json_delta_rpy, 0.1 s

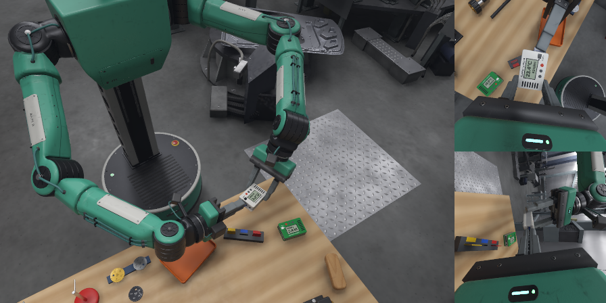R 761 -4 151, 2 97 -22, -6 22 97, 1. L 752 76 139, 11 -47 -88, -97 -24 0, 49. Camera 1021 -269 854, -48 39 -79, 60 80 4

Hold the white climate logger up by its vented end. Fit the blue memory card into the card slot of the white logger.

{"right": {"position": {"x": -0.1, "y": -0.5, "z": 0.4}, "rotation": {"roll": -0.1, "pitch": 0.0, "yaw": 0.5}, "grip": 0.16}, "left": {"grip": 0.36}}
